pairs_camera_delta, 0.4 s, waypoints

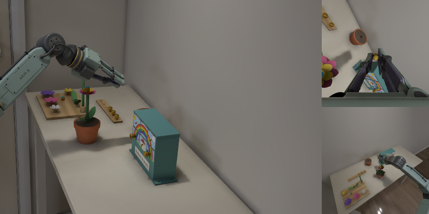R -142 -84 1512, 75 39 54, 65 -60 -46, 13. Base. Camera 746, 8 -92 -39

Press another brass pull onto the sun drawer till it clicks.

position x=+10 y=+61 z=-58 rotation rx=+13.1 ry=+10.0 rz=-17.3 grip=-13 | base forward=+0 left=+0 turn_left=+0.0
